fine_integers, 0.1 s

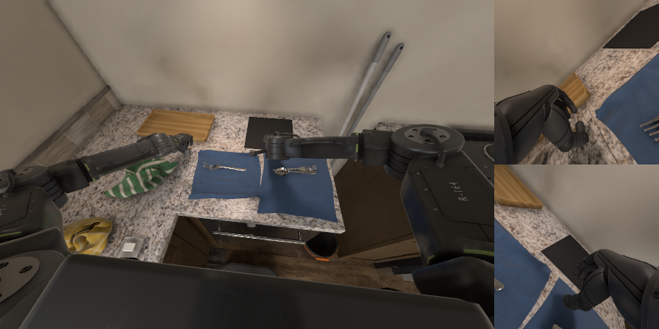R 577 -29 1014, 15 2 -99, 98 9 15, 37, tips 12 15 104, 17 64 105, 3 64 105, -10 65 102, -23 66 92. L 591 312 976, 18 -1 -98, -98 4 -18, 9, tips 15 -24 90, 15 -55 92, 5 -37 62, -8 -34 55, -18 -32 50. Base. Head 6 54. Camera 127 9 1541, 58 6 -81, 10 -100 0
57657,-2854,101418,20441,22490,1672,3681,1211,1488,10449,1742,6431,10497,335,6426,10500,-1039,6451,10241,-2280,6647,9186,59064,31232,97644,-20805,21761,-2081,898,1489,-2415,9004,1476,-5471,9161,533,-3676,6245,-844,-3374,5514,-1812,-3246,4977,0,0,0,998,9484

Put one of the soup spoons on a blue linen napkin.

57664,-2857,101402,20455,22500,1646,3716,1224,1456,10453,1740,6465,10496,332,6363,10478,-1042,6483,10238,-2274,6672,9187,60698,36661,97427,-20587,21635,-2334,895,1490,-2397,9007,1476,-5465,9153,531,-3679,6227,-847,-3377,5514,-1793,-3237,4973,-8,0,1,997,9484
